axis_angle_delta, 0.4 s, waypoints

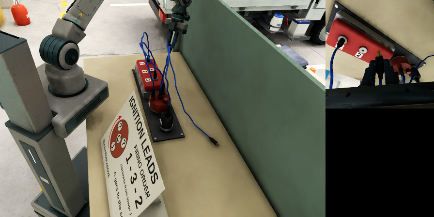R 519 -274 248, -33 4 -94, -14 -99 1, 16. Base. Camera -521 -678 839, 68 27 -68, 43 -90 7

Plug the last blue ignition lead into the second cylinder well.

position: -3.9 5.7 -4.9; rotation: 0.21 0.90 -0.37 24.3; gripper: 0.0
base: 0.0 0.0 0.0
